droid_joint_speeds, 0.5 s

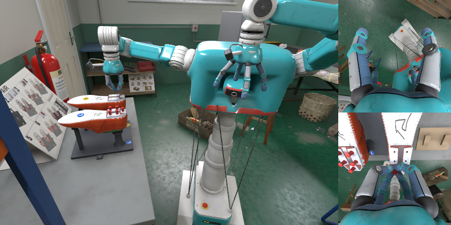R joints -49 85 70 121 -76 107 40, 221 -536 221, 0 -1 -100, -92 39 0, 5, tips 0 -9 123, 9 0 123, 0 10 122, -9 0 122. L joints 121 23 -70 82 -62 97 -2, 350 -56 326, 0 0 -100, 0 -100 0, 126, tips 0 73 123, 73 0 123, 0 -73 123, -73 0 123. Torso joints 413. Base. Camera 911 -198 535, -85 -12 -51, -16 99 2

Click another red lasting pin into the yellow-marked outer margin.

[0.00, -0.01, -0.03, 0.01, -0.02, -0.03, 0.00, 1.00, 0.000, 0.000, 0.000, 0.000, 0.000, 0.000, 0.000, 0.000, 0.000, 0.000, 0.000, 0.000, 0.00, 0.00, 0.00, 0.00, 0.00, 0.00, 0.00, 0.00, 0.000, 0.000, 0.000, 0.000, 0.000, 0.000, 0.000, 0.000, 0.000, 0.000, 0.000, 0.000, 0.000, 0.000, 0.000, 0.000]
